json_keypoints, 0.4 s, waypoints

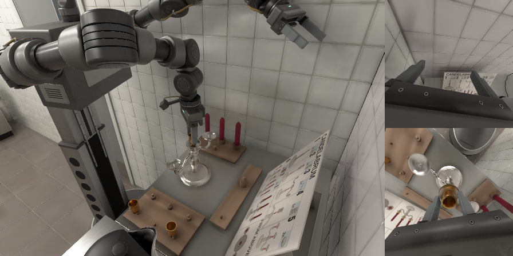R 521 -98 1062, 0 0 -100, -57 82 0, 42. L 846 4 1371, 75 -40 -53, -46 -89 2, 110. Camera 742 -690 1507, -29 79 -54, 95 31 -5
{"right": {"points": [520.8, -97.6, 1181.7, 538.5, -123.3, 1061.7, 502.9, -72.1, 1061.7]}, "left": {"points": [756.2, 52.2, 1434.5, 815.6, -53.7, 1372.1, 875.8, 61.5, 1369.5]}}

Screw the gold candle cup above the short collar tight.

{"right": {"points": [521.0, -97.8, 1181.7, 551.9, -98.7, 1061.6, 489.6, -97.1, 1061.7]}, "left": {"points": [755.7, 52.0, 1434.7, 815.1, -53.8, 1372.3, 875.4, 61.4, 1369.9]}}
